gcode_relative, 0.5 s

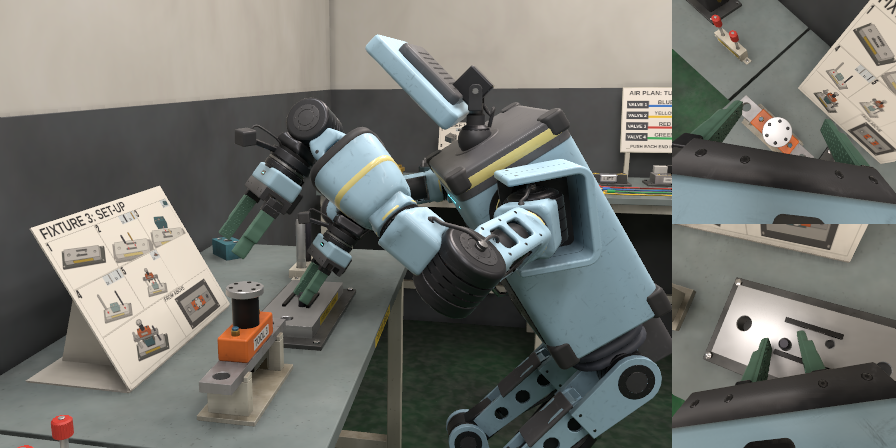R 498 105 60, 55 16 -82, 31 -95 2, 37. L 578 424 254, 59 20 -78, 33 -94 1, 110. Base. Camera 411 1386 490, 1 -98 -22, -100 -1 -1

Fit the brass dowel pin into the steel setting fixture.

T1 G91 G1 X-41.3 Y-20.2 Z59.1 A-0.3 B0.1 C-3.1 S36.7
